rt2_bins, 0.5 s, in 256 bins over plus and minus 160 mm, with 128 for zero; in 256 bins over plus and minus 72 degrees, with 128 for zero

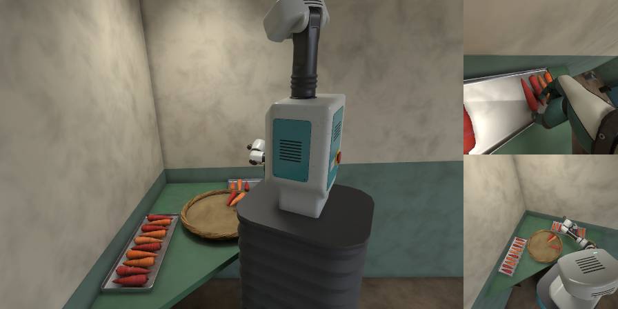R 317 -574 102, 3 1 -100, -38 -92 -2, 19, tips 15 23 124, 15 71 125, 6 43 74, -10 40 66, -21 39 59. Base. Camera -201 662 717, 50 -80 -34, -86 -52 -5

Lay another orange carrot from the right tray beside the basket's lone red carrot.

0 63 91 117 123 120 73 205 128 128 128 128 128 128 128 128 128 128 128 128 128 128 128 128 128 128
